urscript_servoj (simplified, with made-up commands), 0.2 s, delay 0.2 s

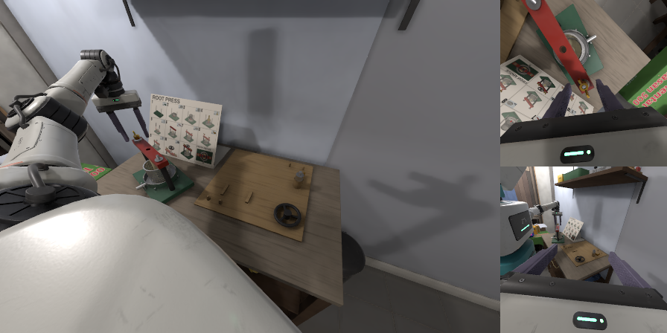R joints 20 51 30 104 -50 97 -35, 376 -294 410, 22 96 -19, 97 -23 -6, 128. L joints 58 87 -34 37 -111 102 -164, 248 797 198, 0 0 -100, -93 36 0, 62. Torso joints 375. Base. Head 43 41. Camera 131 57 552, 55 51 -66, 68 -73 0
right: servoj([0.3543, 0.8964, 0.5233, 1.8096, -0.8661, 1.6996, -0.6068])
right: rq_move(0)
left: servoj([1.0151, 1.5101, -0.5931, 0.6452, -1.9331, 1.7874, -2.8613])
left: rq_move(132)
set_torso([0.375])
set_base([0.000, 0.000, 0.0000])
set_head([0.7516, 0.7211])

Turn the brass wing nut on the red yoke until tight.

left: servoj([1.0053, 1.5048, -0.5718, 0.6448, -1.9508, 1.7923, -2.0853])
set_base([0.000, 0.000, -0.0002])
set_head([0.7503, 0.7207])
